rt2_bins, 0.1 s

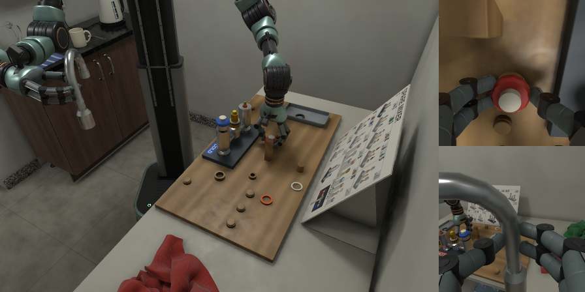R 605 -31 368, 14 97 -17, 99 -15 0, 13, tips 0 -15 144, 12 15 145, -12 14 145. L 378 470 44, 0 0 -100, -48 -88 0, 34, tips 0 25 144, 12 -25 146, -12 -26 146. Base. Camera 1230 348 717, -77 -5 -64, -4 100 -3

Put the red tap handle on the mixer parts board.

0 128 128 128 128 128 128 255 128 128 128 128 128 128 128 128 128 128 128 128 128 128 128 216 128 142 136 128 116 133 128 116 133 128 128 128
